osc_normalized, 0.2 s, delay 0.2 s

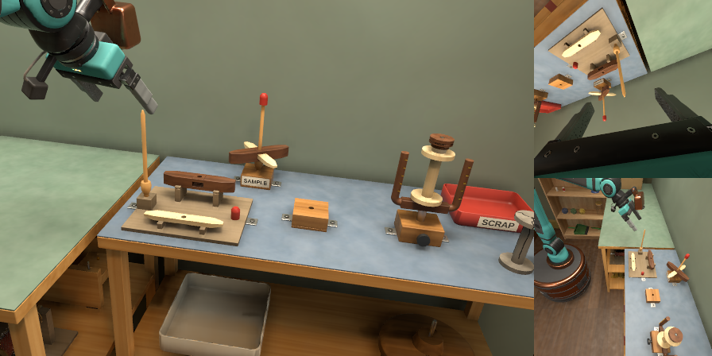R 661 -432 240, 54 -39 -74, 58 81 0, 106. Camera -91 -510 453, 88 -22 -43, -20 -98 8

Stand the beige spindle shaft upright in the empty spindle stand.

[0.092, -0.071, -0.142, 0.000, 0.000, 0.000, 0.39]
